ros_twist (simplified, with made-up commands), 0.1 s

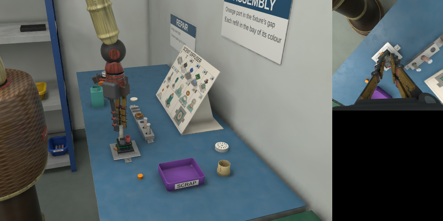R 448 62 109, 0 0 -100, 51 86 1, 18. Base. Camera 505 -951 670, 10 89 -45, 99 -11 1

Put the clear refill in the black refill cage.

twist: {linear: {x: 0.005, y: 0.003, z: -0.007}, angular: {x: 0.00, y: 0.00, z: 0.00}}
gripper: {position: 0.013}
cmd_vel: {linear: {x: 0.000, y: 0.000}, angular: {z: 0.00}}
